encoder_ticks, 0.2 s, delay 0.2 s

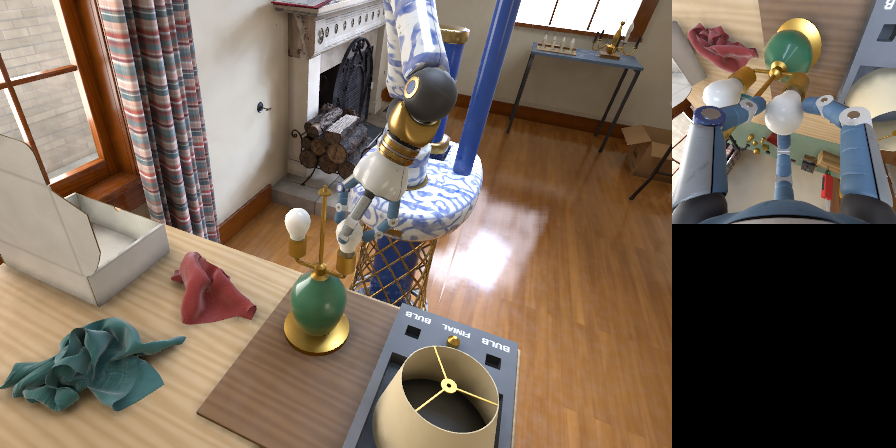R joints 25 19 48 109 -41 61 -18, 498 25 294, 18 -32 -93, 52 83 -18, 47, tips 0 -32 146, 27 16 146, -27 15 147. Torso joints 552. Base. Camera 1039 201 704, -76 -29 -58, -40 91 7
2335,2259,2592,3290,1586,2744,1843,47,0,-32,146,27,16,146,-27,15,147,552,0,0,2048

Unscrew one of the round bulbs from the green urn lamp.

2184,2398,2445,3059,1686,3000,2322,49,0,-33,146,27,17,146,-29,16,147,552,0,0,2048
